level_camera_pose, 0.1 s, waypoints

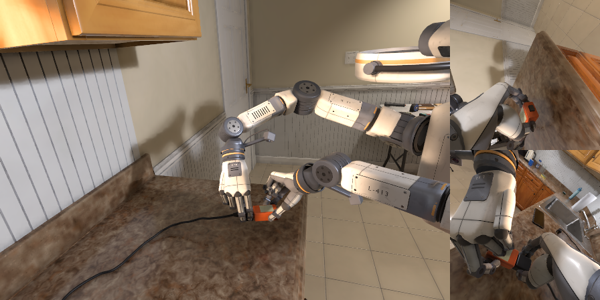R 22 401 550, 7 100 -1, -5 0 -100, 24, tips 14 26 124, 23 64 126, 7 65 125, -10 43 56, -22 42 51. L 87 403 555, -62 79 1, -1 0 -100, 32, tips 16 -22 124, 24 -68 125, 6 -68 125, -10 -43 56, -22 -42 51. Camera 478, -3 37 93, 100 8 0
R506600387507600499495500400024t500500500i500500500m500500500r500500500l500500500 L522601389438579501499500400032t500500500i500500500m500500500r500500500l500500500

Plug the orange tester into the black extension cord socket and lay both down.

R506600387508600499496499400008t509550472i496473487m498476487 L520601388438579500499500400017t504449475i496528489m499524488l501501500
